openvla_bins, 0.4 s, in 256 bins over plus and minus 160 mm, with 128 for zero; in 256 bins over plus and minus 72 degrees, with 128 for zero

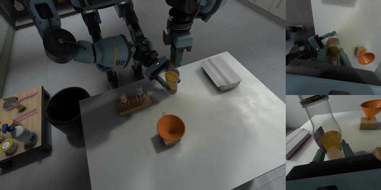R 130 -46 642, 68 72 -11, -71 61 -35, 49. L 115 -128 539, 7 57 82, 16 81 -57, 37. Base. Camera 565, -8 -57 -82

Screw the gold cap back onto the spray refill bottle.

128 128 128 128 128 128 103 128 129 128 134 170 190 72 128 128 128
